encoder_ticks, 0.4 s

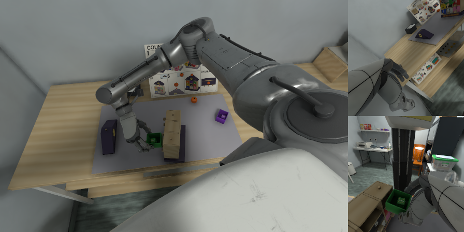R joints 73 35 -92 97 123 -83 -69, 419 -120 152, -29 -42 -86, -84 54 2, 45, tips 14 20 134, 26 81 135, 7 81 136, -11 46 61. L joints 28 93 -78 97 -19 17 85, 474 496 141, 0 0 -100, -77 64 0, 59, tips 12 -13 134, 26 -88 136, 7 -89 136, -11 -43 71. Torso joints 870. Base. Head -33 55. Camera 116 -37 757, 47 -32 -82, -55 -84 0
2876,2447,1004,3156,3443,1104,1259,45,14,20,134,26,81,135,7,81,136,-11,46,61,2372,3105,1159,3149,1837,2244,3016,59,12,-13,134,26,-88,136,7,-89,136,-11,-43,71,870,0,0,2048,1669,2675

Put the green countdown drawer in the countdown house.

2874,2446,993,3171,3424,1111,1273,30,12,44,128,24,69,133,7,70,133,-11,45,61,2372,3104,1159,3149,1837,2243,3016,60,12,-13,134,26,-88,135,7,-89,136,-11,-43,71,870,0,0,2048,1669,2675
